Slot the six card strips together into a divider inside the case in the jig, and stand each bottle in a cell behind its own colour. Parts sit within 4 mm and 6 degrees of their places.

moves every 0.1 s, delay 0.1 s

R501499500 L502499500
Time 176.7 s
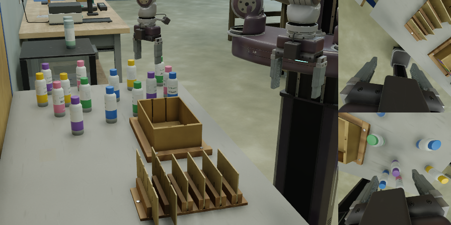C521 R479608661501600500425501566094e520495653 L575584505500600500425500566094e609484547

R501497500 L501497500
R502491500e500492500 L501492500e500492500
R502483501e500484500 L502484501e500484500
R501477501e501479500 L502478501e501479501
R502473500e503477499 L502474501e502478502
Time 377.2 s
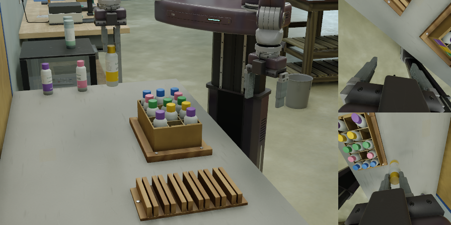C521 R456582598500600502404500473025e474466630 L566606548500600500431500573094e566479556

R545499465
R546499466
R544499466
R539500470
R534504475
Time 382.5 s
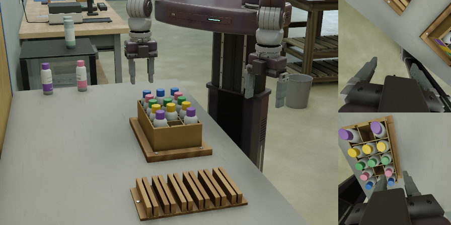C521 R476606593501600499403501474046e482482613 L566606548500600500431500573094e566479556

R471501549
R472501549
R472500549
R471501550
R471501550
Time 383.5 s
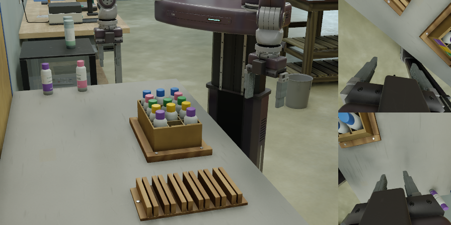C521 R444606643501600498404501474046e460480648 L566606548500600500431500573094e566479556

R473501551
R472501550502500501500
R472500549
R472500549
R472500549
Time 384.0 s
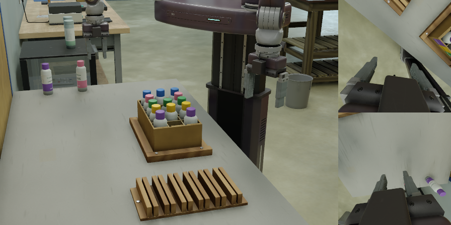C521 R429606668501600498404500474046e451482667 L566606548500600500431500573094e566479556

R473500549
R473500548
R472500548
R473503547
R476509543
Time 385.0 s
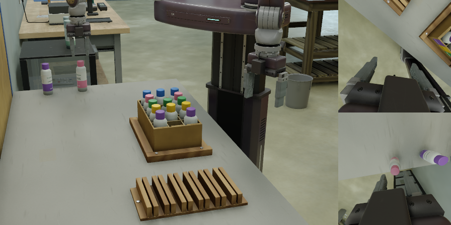C521 R406614706501600499404500474046e440498691 L565606548500600500431500573094e566479556

hold
R501499500501500500500
R501499500
hold
hold
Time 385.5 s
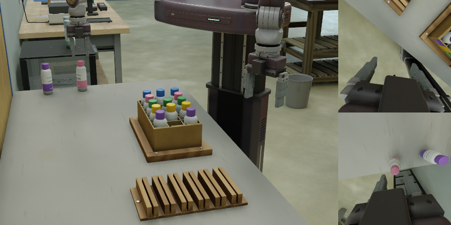C521 R406614706501600500404501474046e440498691 L565606548500600500431500573094e566479556

hold
hold
R502499498
hold
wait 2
R501506498
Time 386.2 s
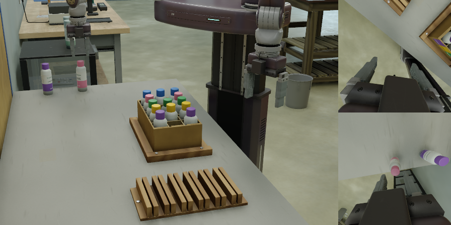C521 R406614705501600500404501474046e440498691 L565606548500600500431500573094e566479556

R500514496
R500517496
R500516498
R501512500
R501508500
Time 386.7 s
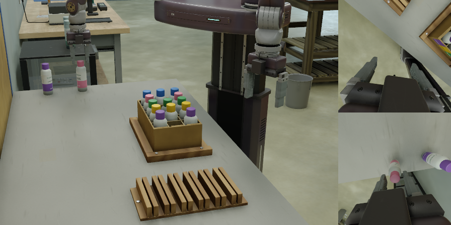C521 R406622704501600500403501474046e438504691 L565606548500600500431500573094e566479556

hold
R502500500
R501499500500500500460
R501499500500500500460
R501499500500500500468
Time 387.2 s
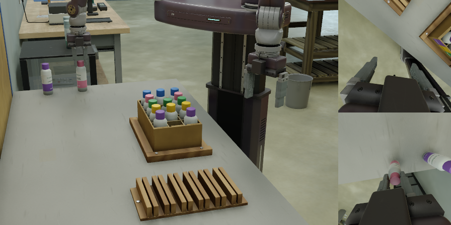C521 R406624704501600500403501474027e437506691 L565606548500600500431500573094e566479556

hold
R501497500
R501487500
R502475499
R505462496
R508453491
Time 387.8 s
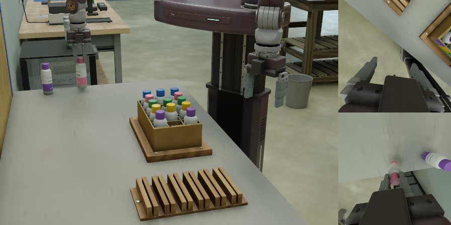C521 R406619704501600500403501474027e439501690 L565606548500600500431500573094e566479556

R513451485500500501500
R518454479
R524460472
R528466467
R530471464499500499500
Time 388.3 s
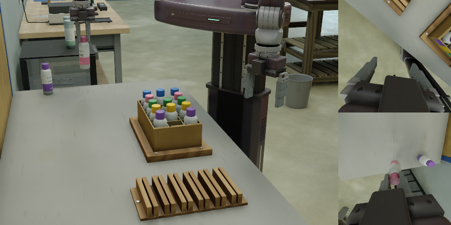C521 R414595694499600500403499474027e451479682 L565606548500600500431500573094e566479556

R532476461
R533481459
R534484459
R535487458
R535490458
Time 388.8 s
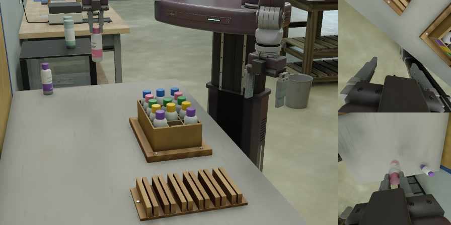C521 R431583674499600501403500474027e467465669 L566606548500600500431500573094e566479556

R535493457
R535494457
R536496457498500499500
R536497457
R536498456
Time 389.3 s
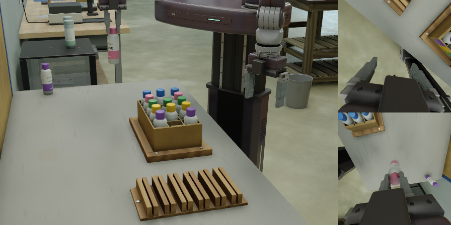C521 R450579651499600501403499474027e480459660 L566606548500600500431500573094e566479556

R536499456
R536499457
R536499457
R536499457498500498500
R537499457
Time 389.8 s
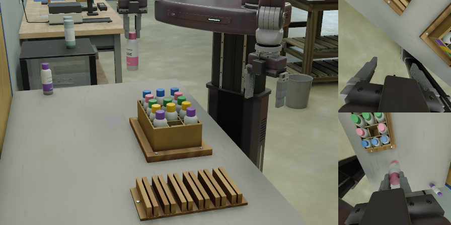C521 R468578630499600501403499474027e487458651 L566606548500600500431500573094e566479556

R537499457
R536501457
R534506460
R530513465
R521524476
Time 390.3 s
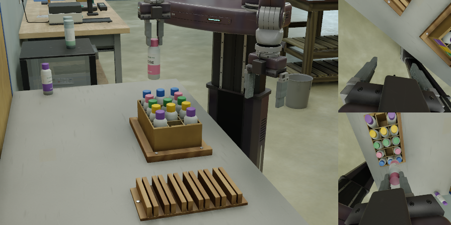C521 R489580605499600501403499474027e493461637 L566606548500600500431500573094e566479556

R511533487
R504532495
R501525500
R500514501
hold
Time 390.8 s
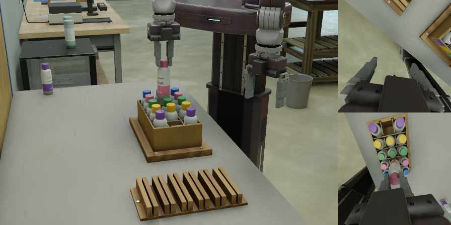C521 R495594598500600500403500474027e495472623 L566606548500600500431500573094e566479556

hold
hold
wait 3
R499499502
hold
R499499502
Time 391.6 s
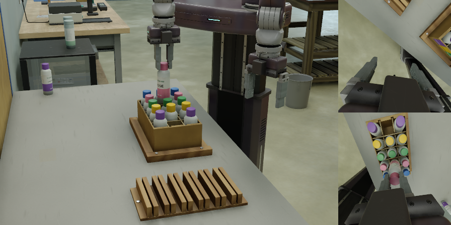C521 R494596598500600500403500474027e495473622 L566606548500600500431500573094e566479556

hold
hold
R500507502
R500514502501500499500
R500516502
R500516502
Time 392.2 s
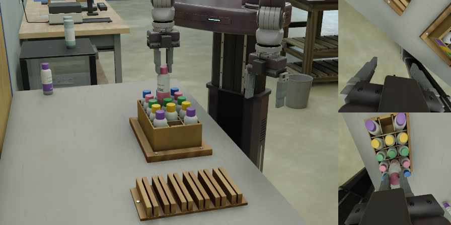C521 R494600598501600501403501474027e495476620 L566606548500600500431500573094e566479556

R500521502
R500528501
R500532502
R500533502
R499526501
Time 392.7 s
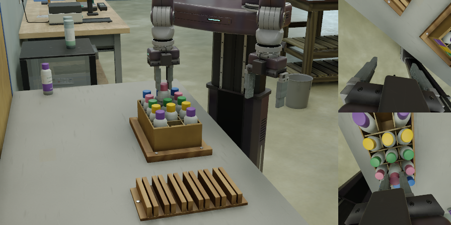C521 R494613598501600501403501474027e494488612 L566606548500600500431500573094e566479556

R499516501
R500508502
R501504502
R500501501
hold
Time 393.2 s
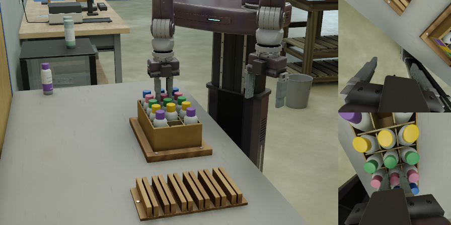C521 R494622598501600501403501474027e494496609 L566606548500600500431500573094e566479556

hold
R500499501
hold
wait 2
R500499501500500500510
R500499501500500500508
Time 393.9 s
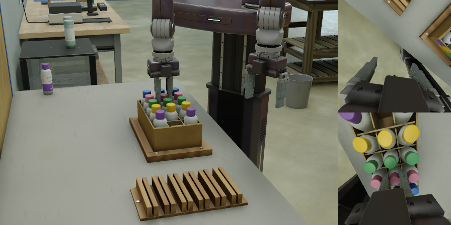C521 R494622598501600501403501474027e494496609 L566606548500600500431500573094e566479556

hold
hold
hold
R500491502
R499479503
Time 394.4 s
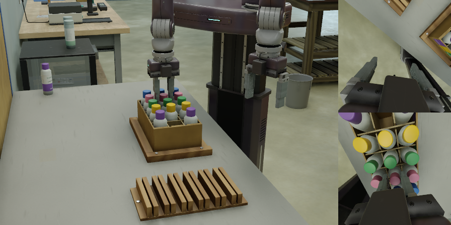C521 R494622598501600501403501474035e494496609 L566606548500600500431500573094e566479556

R493472508
R484470515500500500512
R472474523
R462481531499500501500
R457489535e470489529
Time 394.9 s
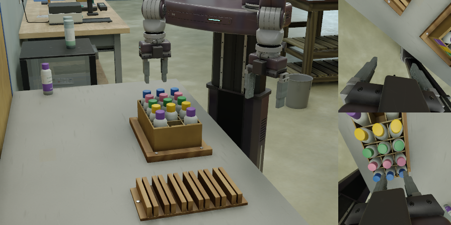C521 R486608605501600500403501474047e489483617 L566606548500600500431500573094e566479556

R455494537
R455497539
R455498538
R454500538501500500500
R454500539
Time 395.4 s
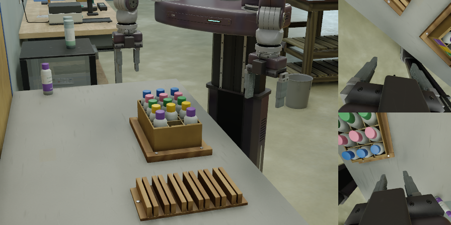C521 R462605624500600500404500474047e471479631 L566606548500600500431500573094e566479556

R455500538
R454499537
R454498537500500501500
R455498538
R456498538
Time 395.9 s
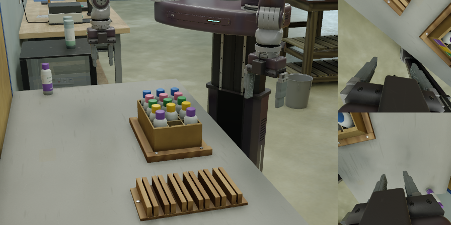C521 R437606643501600500404501474047e450479646 L565606548500600500431500573094e566479556

R455499538
R455499538
R456499538
R457500538
R457500537
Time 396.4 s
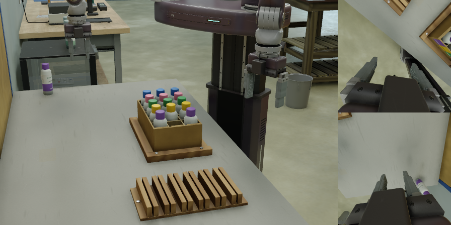C521 R413605662501600499404500474047e440483662 L565606548500600500431500573094e566479556

R456499537
R456499537
R457501537
R457502537
R458506536
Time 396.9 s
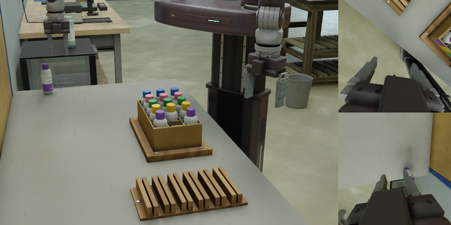C521 R391606679501600499404500474047e431492675 L565606548500600500431500573094e566479556

R460510534
R470514526501500501500
R482517516
R492512508
hold
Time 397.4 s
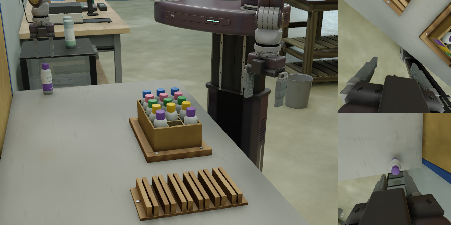C521 R372613694501600500404501474047e423509683 L565606548500600500431500573094e566479556

hold
hold
hold
hold
hold
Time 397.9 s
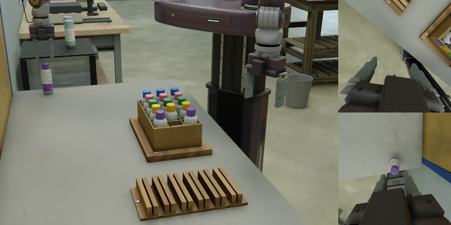C521 R372613694500600500404500474047e423510683 L565606548500600500431500573094e566479556

hold
R502498499
hold
R502499500
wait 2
R501507499
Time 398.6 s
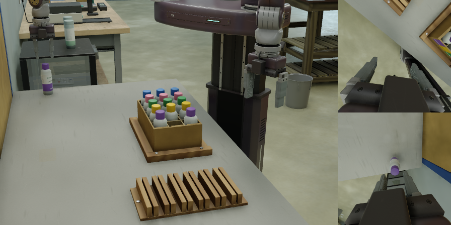C521 R372614694500600500404500474047e423510683 L565606548500600500431500573094e566479556

R501515498500500499500
R501518499
R501517500
R502514500
R502509500
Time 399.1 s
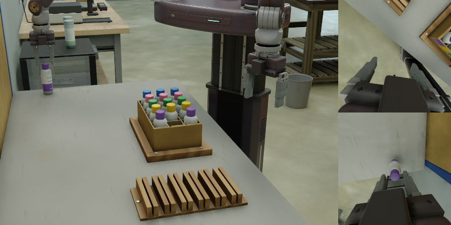C521 R372621693501600500404501474047e422517683 L565606548500600500431500573094e566479556

hold
hold
R501498500500500501460
R501499500500500501460
R502499500500500500462
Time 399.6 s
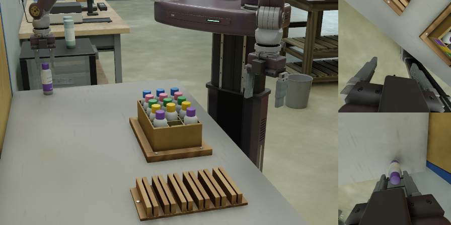C521 R372624693501600500404501474038e422519683 L565606548500600500431500573094e566479556

hold
R501497500
R501487500
R502475500
R506464496
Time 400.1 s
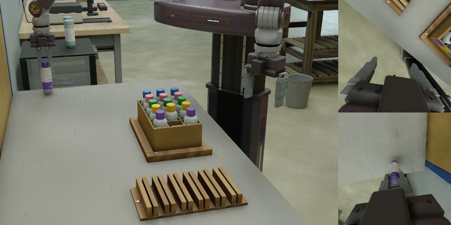C521 R372620693501600500404501474026e422517683 L565606548500600500431500573094e566479556

R510456491
R517455485500500500500
R522458480
R527463474
R532467469
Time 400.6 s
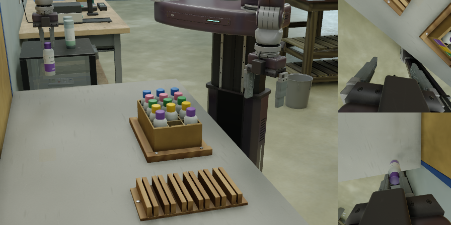C521 R380599686500600500403500474026e428495679 L565606548500600500431500573094e566479556

R535472465e519460480
R536477464e519464480
R537481464e522471480
R539484463e524476479
R539486462e525479479
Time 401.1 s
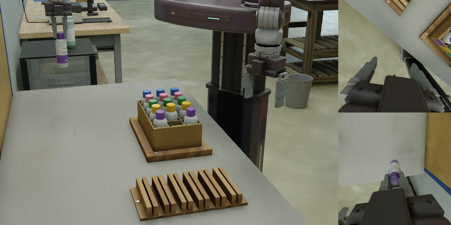C521 R399586667500600501403500474026e440475668 L565606548500600500431500573094e566479556

R539488461
R539490461
R539491462
R540493462
R540494461
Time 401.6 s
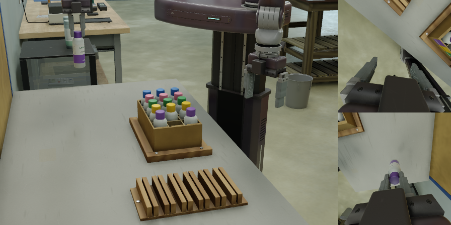C521 R419581647500600501403500474026e454465657 L565606548500600500431500573094e566479556

R540495461498500499500
R540496461
R539497461
R539497461
R540498461
